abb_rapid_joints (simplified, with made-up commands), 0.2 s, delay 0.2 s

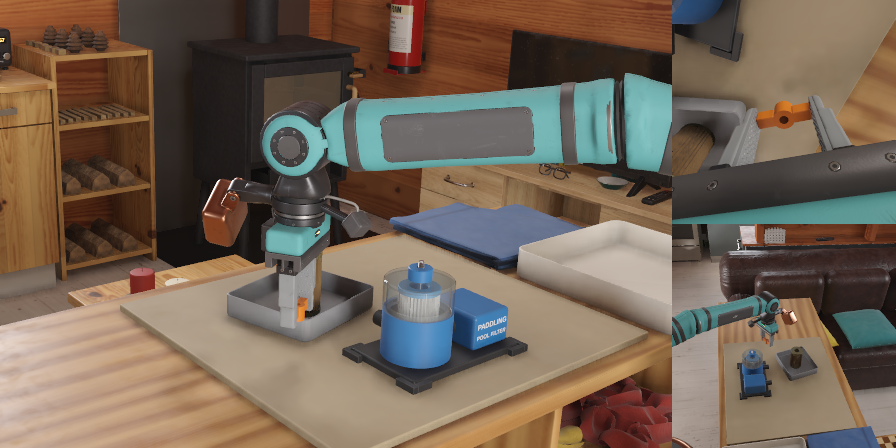R joints -16 9 90 0 81 1, 726 196 90, 0 0 -100, -27 96 0, 51. Camera 60 1127 584, 52 -79 -31, -83 -56 4
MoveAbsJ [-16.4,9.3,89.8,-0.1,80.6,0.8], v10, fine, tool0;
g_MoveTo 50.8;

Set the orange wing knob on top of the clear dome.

MoveAbsJ [-12.1,0.2,92.9,-0.1,86.9,-3.5], v300, fine, tool0;
g_MoveTo 40.3;
